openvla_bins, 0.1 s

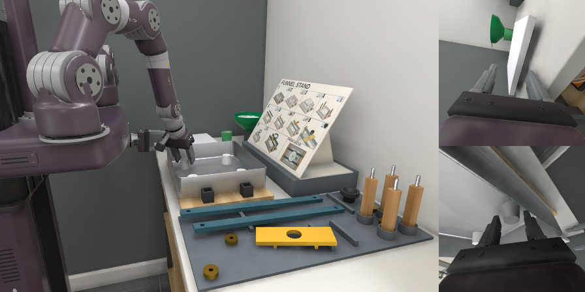R -128 48 1047, 16 75 64, -93 -11 35, 49. L -256 -27 1317, 93 -3 36, -7 96 26, 62. Base. Camera 406, -1 -96 -30

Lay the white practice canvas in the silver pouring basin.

131 119 122 132 130 127 133 135 128 131 129 129 128 168 128 128 128
